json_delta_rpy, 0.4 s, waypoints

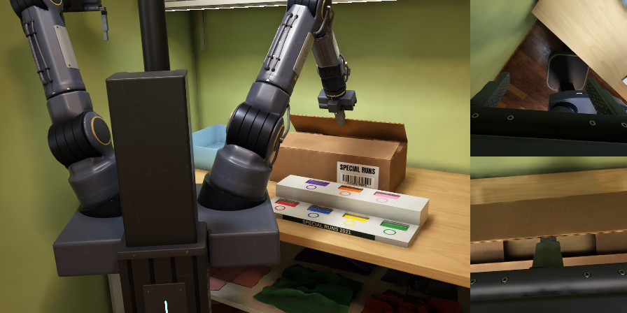R 510 -522 191, 38 -27 -88, -56 -83 1, 0. L 457 264 504, 0 0 -100, 0 -100 0, 110. Base. Camera -997 -123 565, 95 -3 -30, -4 -100 -4

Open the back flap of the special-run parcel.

{"right": {"position": {"x": 62.4, "y": -41.5, "z": 23.0}, "rotation": {"roll": 0.5, "pitch": 0.9, "yaw": 0.0}}, "left": {"position": {"x": 0.2, "y": 0.0, "z": -0.1}}}
